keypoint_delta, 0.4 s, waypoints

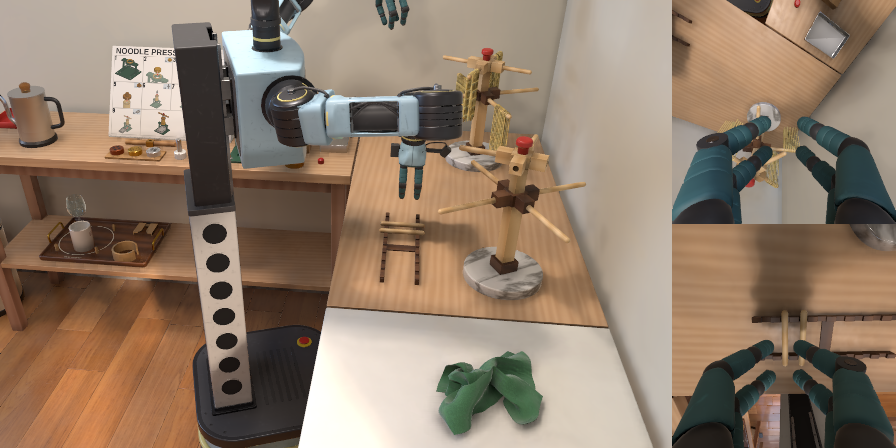R 186 778 1410, -1 100 -1, -12 -1 -99, 19, tips 19 -18 131, 19 18 131, -19 18 131, -19 -17 131. L 162 466 1827, 18 98 9, -36 -2 93, 26, tips 18 21 131, 19 -21 131, -19 -21 131, -19 21 131. Base. Camera 897, 0 53 85, 100 0 0

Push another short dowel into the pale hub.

R495589495502500508501502499t500500500i500500500m500500500r500500500 L500500500498500504501500496t500500500i500499500m500499500r500500500 B500500500
